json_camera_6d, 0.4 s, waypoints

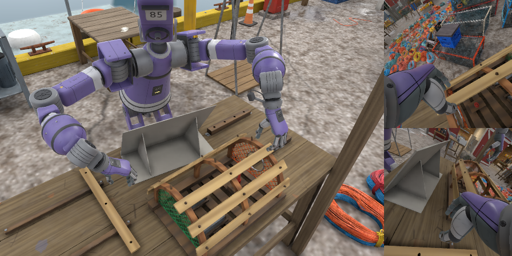R -263 189 1015, -14 71 69, 94 -13 33, 45, tips 15 17 124, 21 77 125, 4 77 125, -13 78 122. L 263 50 1008, -25 64 72, -59 -69 41, 45, tips 15 -17 125, 21 -77 125, 4 -76 125, -12 -77 122. Base. Camera 962, 2 -77 -64
{"right": {"position": [-0.263, 0.189, 1.015], "rotation": [-0.323, -0.696, 0.641, 0.936, -0.134, 0.326], "gripper": 0.045, "thumb": [0.015, 0.017, 0.124], "index": [0.021, 0.077, 0.125], "middle": [0.004, 0.077, 0.125], "ring": [-0.013, 0.078, 0.122]}, "left": {"position": [0.263, 0.050, 1.008], "rotation": [-0.767, 0.326, -0.553, -0.592, -0.693, 0.411], "gripper": 0.045, "thumb": [0.015, -0.017, 0.125], "index": [0.021, -0.077, 0.125], "middle": [0.004, -0.076, 0.125], "ring": [-0.012, -0.077, 0.122]}, "base": [0.000, 0.000, 0.000]}

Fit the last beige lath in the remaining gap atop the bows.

{"right": {"position": [-0.338, 0.261, 1.067], "rotation": [-0.609, -0.594, 0.526, 0.788, -0.376, 0.488], "gripper": 0.045, "thumb": [0.015, 0.018, 0.124], "index": [0.021, 0.076, 0.126], "middle": [0.004, 0.077, 0.126], "ring": [-0.013, 0.077, 0.122]}, "left": {"position": [0.260, 0.039, 1.007], "rotation": [-0.767, 0.328, -0.552, -0.592, -0.693, 0.410], "gripper": 0.045, "thumb": [0.015, -0.017, 0.125], "index": [0.021, -0.076, 0.125], "middle": [0.004, -0.076, 0.125], "ring": [-0.012, -0.077, 0.122]}, "base": [0.000, 0.000, 0.000]}
